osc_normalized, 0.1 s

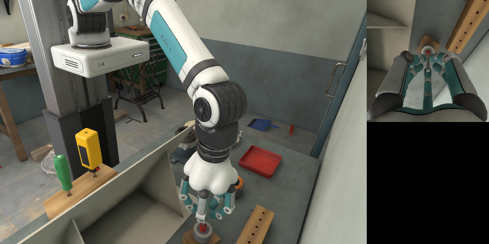R 713 -245 992, 0 -1 -100, 78 -63 0, 22, tips 0 -19 146, 18 -6 146, 11 15 146, -12 16 146, -18 -6 147. Base. Camera 852 -571 1408, -46 73 -50, 83 55 4

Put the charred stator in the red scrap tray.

[-0.001, 0.004, 0.065, 0.000, 0.000, 0.000, 0.52, 0.000, -0.021, 0.000, 0.021, -0.007, 0.000, 0.013, 0.020, 0.000, -0.014, 0.017, 0.000, -0.020, -0.007, 0.000, 0.000, 0.000, 0.000]
